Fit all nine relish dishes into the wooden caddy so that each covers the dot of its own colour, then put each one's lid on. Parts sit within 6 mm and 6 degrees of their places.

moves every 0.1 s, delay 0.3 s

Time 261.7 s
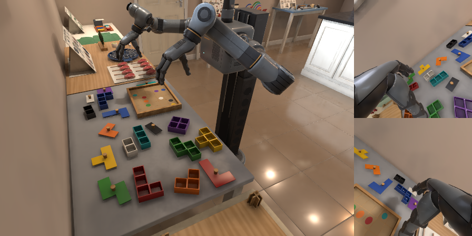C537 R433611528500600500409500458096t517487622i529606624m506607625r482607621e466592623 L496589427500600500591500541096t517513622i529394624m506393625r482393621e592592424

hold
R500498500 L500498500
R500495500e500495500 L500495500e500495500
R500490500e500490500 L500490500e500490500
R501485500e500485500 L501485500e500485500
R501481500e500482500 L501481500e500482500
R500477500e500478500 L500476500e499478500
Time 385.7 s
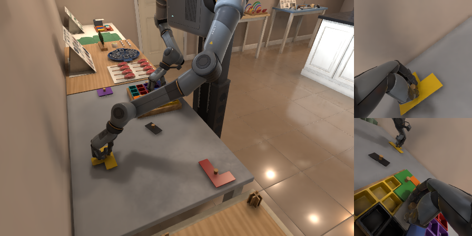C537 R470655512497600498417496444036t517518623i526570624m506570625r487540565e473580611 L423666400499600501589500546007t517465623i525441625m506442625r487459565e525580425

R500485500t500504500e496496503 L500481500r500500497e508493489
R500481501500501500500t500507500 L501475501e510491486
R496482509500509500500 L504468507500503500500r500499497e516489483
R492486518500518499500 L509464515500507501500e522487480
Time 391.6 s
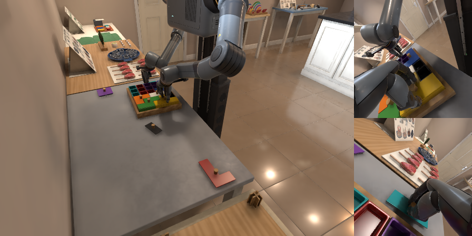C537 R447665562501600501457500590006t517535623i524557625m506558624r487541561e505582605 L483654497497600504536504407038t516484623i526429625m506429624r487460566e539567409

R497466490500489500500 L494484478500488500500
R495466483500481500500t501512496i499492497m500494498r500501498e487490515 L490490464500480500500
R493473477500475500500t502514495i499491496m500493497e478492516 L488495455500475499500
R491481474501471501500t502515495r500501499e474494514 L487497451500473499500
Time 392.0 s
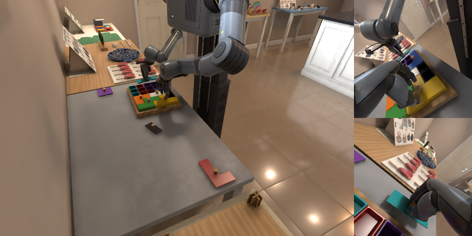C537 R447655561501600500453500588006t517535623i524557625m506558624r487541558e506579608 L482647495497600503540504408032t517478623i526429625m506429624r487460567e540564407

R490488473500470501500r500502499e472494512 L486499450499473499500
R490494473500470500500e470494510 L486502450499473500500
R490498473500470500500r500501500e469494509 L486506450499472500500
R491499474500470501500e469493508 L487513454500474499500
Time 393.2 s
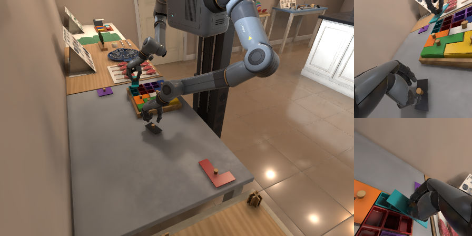C537 R436644528498600501402498481005t517535623i524556624m506557624r486543556e471570619 L469657449499600502596501472032t517478623i526429625m506429624r487460567e568570412

R499504497
R500502499t502513496i499492497m500494497 L501500500
Rt502510497i499493498m500495498
hold
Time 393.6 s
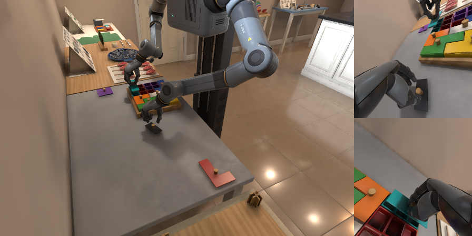C537 R434648523498600499407498462005t517535623i524556624m506557624r486543556e464569617 L469657449499600501596501472032t517478623i526429625m506429624r487460567e568571413

hold
hold
hold
R501501500500501501500 L499504499i500501500
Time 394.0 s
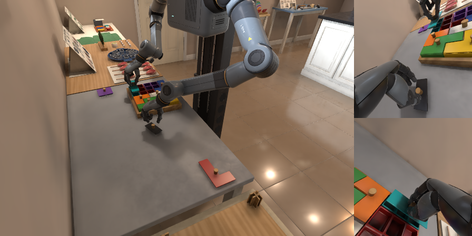C537 R434648523498600499407498462006t517535623i524556625m506558624r486543556e464569617 L469657449499600501596501472032t517478623i526429625m506429624r487460567e568571413

R502502499499501501500 L499508499t501495499i500503499m500502499r500500499
R501506499499500501500 L499511500t500498500i500502500m500502500r500500501
R500509500 L500513500t500497500i500502500m500501500r500500501
R500510500 L500513500t500493498i500504499m500503499r500500498
R500509500 L500510500t500499500i500501500m500500501r500500499
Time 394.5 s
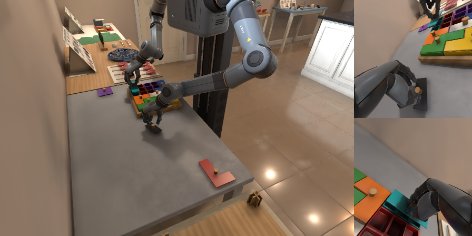C537 R434649523497600498407496463006t517535623i524556625m506558624r486543556e465570617 L469660449499600501596501472028t517475623i526431624m506430624r487460566e567571413

R500508501 L500507500t500496500i500502500m500502500r500500499
R500507501 L500504500t500503502i500498501m500500501r500500501
R500506500 L500502500t500503501
R500505499 Lr500500501
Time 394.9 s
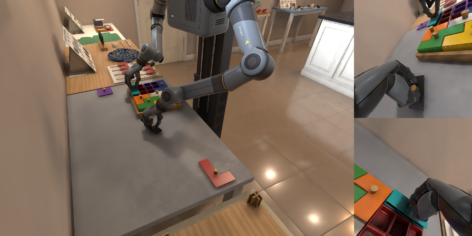C537 R434653523496600498407496463006t517535623i524556625m506558624r486543556e466572616 L469665449499600501596501472022t517472623i525434624m506432624r487460566e566574415

R500503500
hold
hold
Rt500505499i500496499m500498499 Lt500494500i499506500m500505500
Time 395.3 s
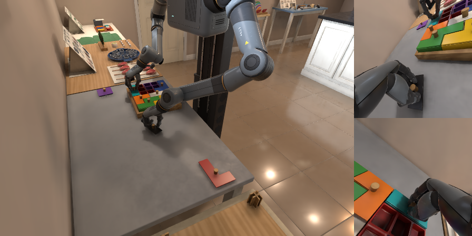C537 R434656523497600498407496463006t517535623i524556625m506558624r486543556e467573615 L469666449499600501596501472026t517474624i525432625m506432625r487460566e566575416

Rt499500500i500499500m500499500
Rt500499500i500501500m500501500 Lt500494500i499507500m500505500
Rt500499500i500502500m500502500 Lt500495500i499507500m500506500
Rt500498500i500502500m500503500 Lt500495500i499506500m500505500
Rt500497500i500503500m500503500 Lt500495500i499507500m500506500
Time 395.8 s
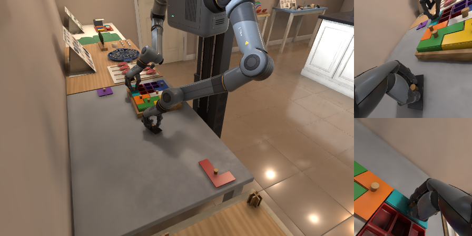C537 R434656523497600498407496463008t516534624i524557625m506558625r486543556e467573615 L469666449499600501596501472016t517470624i525437625m506436625r487460567e566575416

Rt500491500i501511499m500508500r500498504 Lt500500499i500502499m500506500
Rt500486500i501512500m500510500r500497506 Lt501494498i500505498m500502499
Rt501486500i501509500r500498507 Lt502487496i499507497m500503497r500500498
Rt500496500i500503500r500499506 Lt502483495i499508497m500504497r500500497
